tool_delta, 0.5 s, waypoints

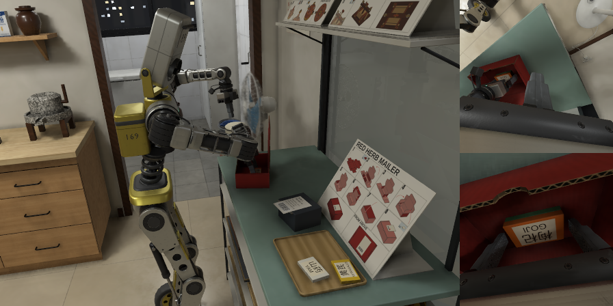R 77 723 1478, 31 95 -3, 8 0 100, 104. L -22 517 1704, 13 98 -15, 61 4 79, 0. Base. Camera 754, -2 39 92, 100 6 0

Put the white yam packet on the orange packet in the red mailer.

R470417427499500498500 L500500500499499500500 B500500500
